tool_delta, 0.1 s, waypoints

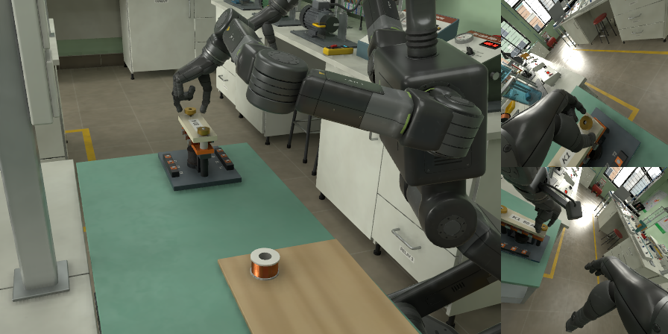R 20 338 1426, 0 100 0, -100 0 0, 96, tips 15 -12 123, 21 106 124, 4 106 125, -13 107 122, -28 104 102. L -136 418 1238, 0 100 0, 100 0 -7, 26, tips 15 -19 125, 15 -76 126, 7 -44 74, -10 -40 66, -22 -39 59. Base. Camera 556, 1 42 91, 100 -2 0

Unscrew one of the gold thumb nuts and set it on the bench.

R500500500500500500500 L497498501500500500482t501487500i501513500m500501499r500500499l500500500 B500500500
